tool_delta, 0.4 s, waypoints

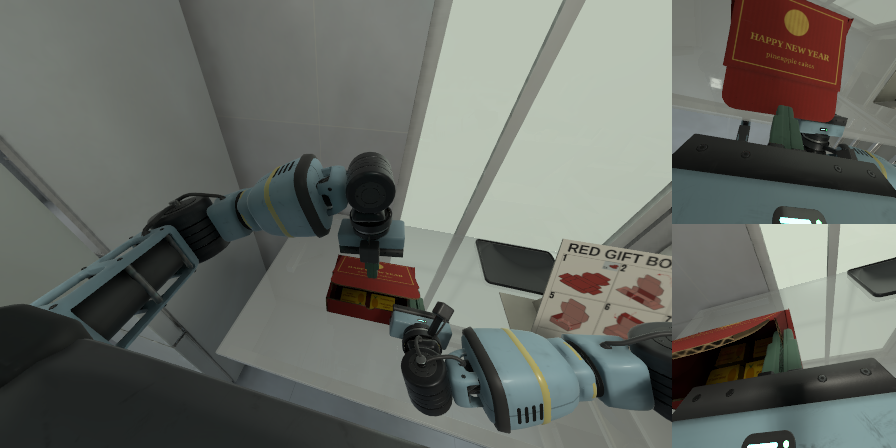R 192 490 306, 22 30 93, 97 3 -24, 2. L 75 374 290, 12 99 -1, 97 -12 -20, 0. Base. Head 14 40. Camera 595, 0 65 76, 100 0 0

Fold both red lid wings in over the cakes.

R499500500500499500501 L495528510500500500500 B500500500 E500500
